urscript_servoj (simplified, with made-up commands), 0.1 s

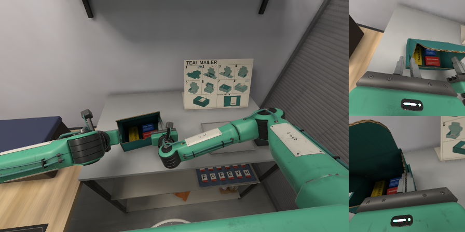R joints 69 21 -107 114 -14 -87 105, 582 15 102, 95 15 -27, 14 -99 -5, 2. L joints 60 55 -77 141 24 -94 86, 502 218 160, 72 8 -69, 11 -99 0, 18. Torso joints 632. Base. Head -6 46. Camera 135 -7 625, 69 -7 -72, -10 -100 0
right: servoj([1.1991, 0.3632, -1.8594, 1.9904, -0.2388, -1.5200, 1.8353])
right: rq_move(251)
left: servoj([1.0552, 0.9529, -1.3414, 2.4604, 0.4147, -1.6370, 1.4966])
left: rq_move(213)
set_torso([0.632])
set_base([0.000, 0.000, 0.0000])
set_head([-0.0998, 0.7993])

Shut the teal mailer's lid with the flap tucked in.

right: servoj([1.1991, 0.3623, -1.8580, 1.9896, -0.2354, -1.5210, 1.8348])
right: rq_move(255)
left: servoj([1.1517, 1.0150, -1.3177, 2.4704, 0.6156, -1.5611, 1.3291])
set_base([0.000, 0.000, -0.0001])
set_head([-0.0976, 0.7990])
